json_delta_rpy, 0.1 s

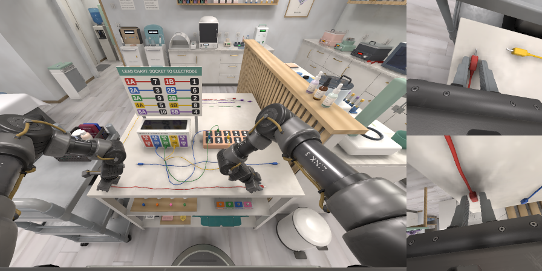R 440 -288 19, 0 -67 -74, 100 0 0, 21. L 440 498 18, 0 55 -84, 100 0 0, 21. Base. Head 0 45. Camera 132 0 692, 71 0 -71, 0 -100 0

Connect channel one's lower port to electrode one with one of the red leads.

{"right": {"grip": 0.00}, "left": {"grip": 0.00}}
